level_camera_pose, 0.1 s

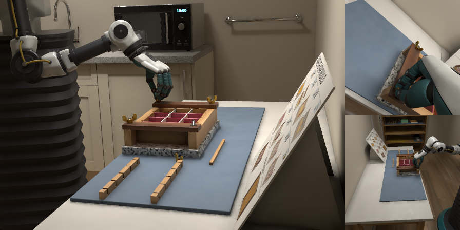R -54 279 1379, 0 100 0, 97 0 -24, 0, tips 15 40 124, 20 51 125, 4 58 124, -13 56 122, -28 52 109. Base. Camera 387, -1 24 97, 100 4 0
R486570595500600500597500476000t500500500i500500500m500500500r500500500l500500500 B500500500

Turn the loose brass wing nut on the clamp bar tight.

R487570595500600500591500459000t506538477i498478489m501492497r501492497
